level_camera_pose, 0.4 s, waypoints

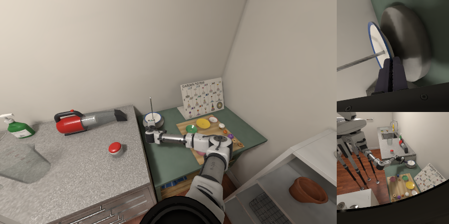R -119 627 599, -9 45 89, 7 89 -45, 3. Base. Head 14 40. Camera 691, 0 65 76, 100 0 0
R470657400491545589507589455003 B500500500 E500500

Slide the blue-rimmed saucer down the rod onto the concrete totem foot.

R470659400491548588508588453000
